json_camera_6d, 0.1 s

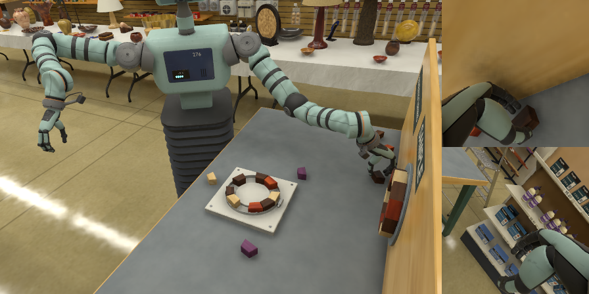R -531 -8 984, 7 82 56, -37 54 -75, 41, tips 12 12 104, 17 66 105, 4 67 105. L 503 81 959, 8 82 56, -100 7 4, 33, tips 12 -16 104, 17 -61 105, 3 -62 105. Base. Camera 676, -8 -83 -56
{"right": {"position": [-0.531, -0.008, 0.984], "rotation": [0.928, 0.151, -0.341, -0.366, 0.545, -0.755], "gripper": 0.041, "thumb": [0.012, 0.012, 0.104], "index": [0.017, 0.066, 0.105], "middle": [0.004, 0.067, 0.105]}, "left": {"position": [0.503, 0.081, 0.959], "rotation": [0.007, 0.562, -0.827, -0.997, 0.066, 0.037], "gripper": 0.033, "thumb": [0.012, -0.016, 0.104], "index": [0.017, -0.061, 0.105], "middle": [0.003, -0.062, 0.105]}, "base": [0.000, 0.000, 0.000]}

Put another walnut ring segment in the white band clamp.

{"right": {"position": [-0.531, -0.008, 0.983], "rotation": [0.928, 0.151, -0.341, -0.366, 0.545, -0.754], "gripper": 0.041, "thumb": [0.013, 0.012, 0.104], "index": [0.017, 0.066, 0.105], "middle": [0.004, 0.067, 0.105]}, "left": {"position": [0.505, 0.088, 0.964], "rotation": [0.004, 0.562, -0.827, -0.997, 0.064, 0.039], "gripper": 0.025, "thumb": [0.012, -0.017, 0.104], "index": [0.017, -0.060, 0.105], "middle": [0.003, -0.061, 0.105]}, "base": [0.000, 0.000, 0.000]}
